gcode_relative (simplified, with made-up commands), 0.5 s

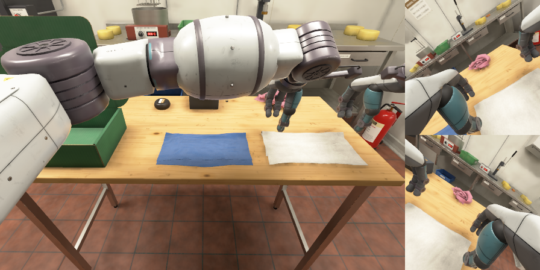R 769 -454 90, 1 0 -100, 100 -1 1, 56, tips 21 20 153, 30 96 155, 6 96 154. L 771 -229 91, 1 0 -100, -100 1 -1, 56, tips 21 -20 153, 30 -96 154, 6 -96 154. Base. Head 0 37. Camera 261 0 414, 80 0 -60, 0 -100 0

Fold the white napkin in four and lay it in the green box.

T1 G91 G1 X-9.6 Y0.8 Z0.0 A0.0 B0.0 C0.0 S56.2
T2 G91 G1 X-9.3 Y0.0 Z-0.1 A0.0 B0.5 C0.0 S55.8
